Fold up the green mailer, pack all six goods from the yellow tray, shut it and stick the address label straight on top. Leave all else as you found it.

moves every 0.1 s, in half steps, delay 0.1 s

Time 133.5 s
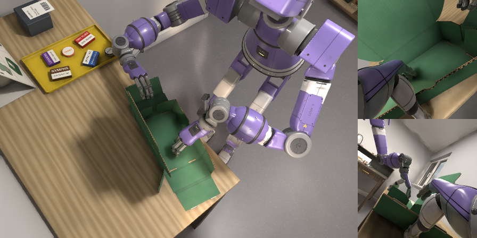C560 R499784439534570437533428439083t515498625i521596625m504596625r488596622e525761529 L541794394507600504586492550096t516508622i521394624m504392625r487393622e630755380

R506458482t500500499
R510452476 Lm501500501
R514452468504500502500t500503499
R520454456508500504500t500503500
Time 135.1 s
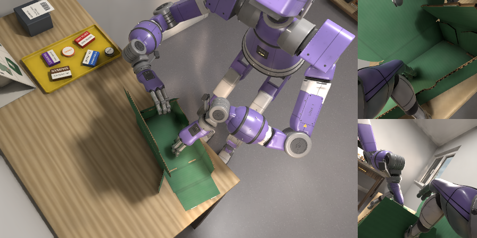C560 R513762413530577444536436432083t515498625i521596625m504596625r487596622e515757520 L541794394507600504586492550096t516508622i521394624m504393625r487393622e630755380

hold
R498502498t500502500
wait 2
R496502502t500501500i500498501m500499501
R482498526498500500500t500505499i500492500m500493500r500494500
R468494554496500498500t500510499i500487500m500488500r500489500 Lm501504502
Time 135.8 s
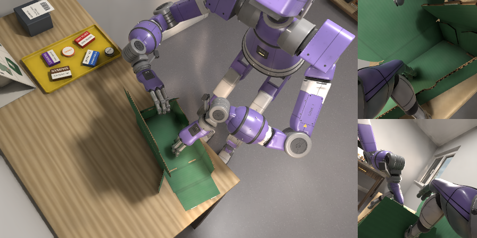C560 R512762414530577443536436432082t515499625i521595625m504596625r488596622e516757520 L541794394507600504586492550096t516508622i521394624m504393625r487393622e630755380

R462492566496498496500t500511500m500488500r500488500
R460492568496498498500t500499500i500489500m500488500r500488500
R460492566496500498500i500495500m500495500r500495500
R460494566496500498500t500494500i500495500m500495500r500495500
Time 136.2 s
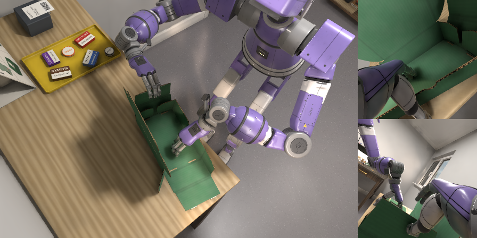C560 R504760428532574441535433435060t515505624i521580625m504581625r488582622e517755529 L541794394507600504586492550096t516508622i521394624m504393625r487393622e630755380

R458502568496500498500t500508500i500499500m500501500r500497500 Lt499500500
R452512572496500496500t501522499i500493499m500497499
R450516572t500502500i500499500m500498500e504488522
R454516568498498498500t500501500e500486518
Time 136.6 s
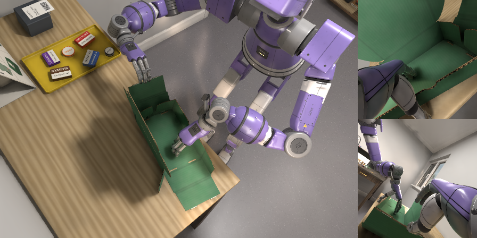C560 R495761443533571438534430437046t515515624i521575625m504579625r488578622e520753535 L541794394507600504586492550096t515508622i521394624m504393625r487393622e630755380

R470510542t499500500 Lm501504502
R490504512500500498500t501515499i500495500m500498500
Rt500502500i500501500m500500501
Rt500501500m500501500
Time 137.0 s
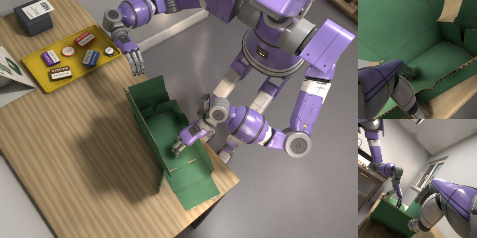C560 R490762451534571438533429438041t515519624i521574625m504576625r488578622e520752537 L541794394507600504586492550096t515508622i521394624m504393625r487393622e630755380

R498502498t500496500m500501500 Lm501505501
Lt501500500
hold
Lm501505502
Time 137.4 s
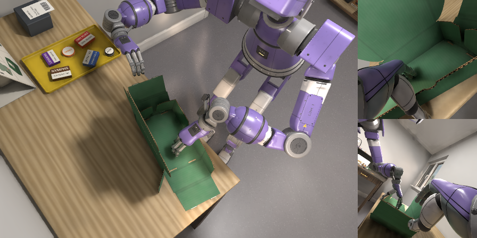C560 R490762451534571438533429438046t515516624i521577625m504577625r488578622e520752537 L541794394507600504586492550096t516508622i521394624m504393624r487393622e630755380

hold
Lm501505503
hold
R498504498
R498524498
R496550498 Lm501505502
R496564500 Lt499500500
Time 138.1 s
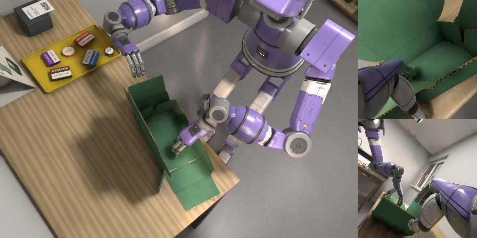C560 R490766451534571438533429438046t515516624i521577625m504577625r488578622e520752537 L541794394507600504586492550096t516508622i521394624m504393625r487393622e630755380

R496566498
R506548474
R518528446
R528504428e498512476
